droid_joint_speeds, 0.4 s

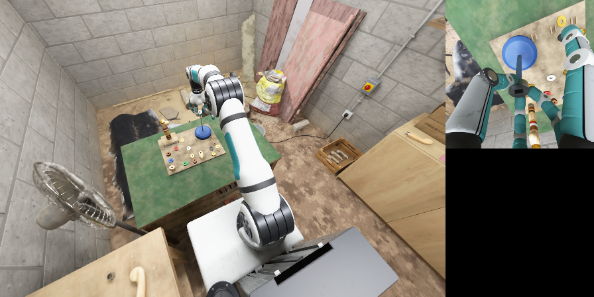R joints 4 55 58 0 66 -110, 763 -46 215, 1 0 -100, -28 96 0, 23, tips 0 -18 146, 90 -29 145, 11 16 146, -11 17 145, -89 -29 145. Torso joints 778. Base. Camera 10 156 895, 53 -25 -81, -42 -91 0

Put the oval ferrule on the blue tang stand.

[0.00, 0.07, 0.02, 0.00, -0.08, 0.00, 0.95, 0.000, 0.000, 0.000, 0.000, 0.000, 0.000, 0.000, 0.000, 0.000, 0.000, 0.000, 0.000, 0.000, 0.000, 0.000, 0.000, 0.000, 0.000, 0.000]
